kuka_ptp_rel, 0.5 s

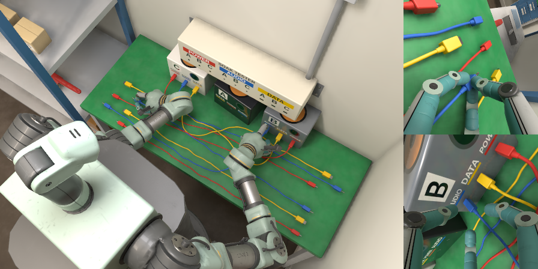R joints 31 27 -63 95 15 -68 -98, 574 -122 75, 75 9 -65, -65 -7 -76, 44, tips 0 -29 146, 27 15 146, -26 15 147. L joints 20 -2 -8 63 -5 -129 -25, 418 345 15, -19 80 -57, -13 56 82, 7, tips 0 9 147, 14 -2 147, -11 -3 147. Torso joints 485. Base. Camera 60 -323 1372, 27 26 -93, 63 -77 -3

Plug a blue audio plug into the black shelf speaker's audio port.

R: PTP_REL {A1 -1.79, A2 1.76, A3 0.68, A4 5.68, A5 0.84, A6 -4.13, A7 1.27}
R: GRIP(44.9)
L: PTP_REL {A1 -1.22, A2 -0.92, A3 1.72, A4 6.97, A5 -0.09, A6 -4.51, A7 -2.52}
L: GRIP(0.0)
L: SET_thumb({thumb_x 0.0, thumb_y -0.7, thumb_z -0.7})
L: SET_index({index_x -0.8, index_y 0.5, index_z -0.7})
L: SET_middle({middle_x 0.7, middle_y 0.4, middle_z -0.4})
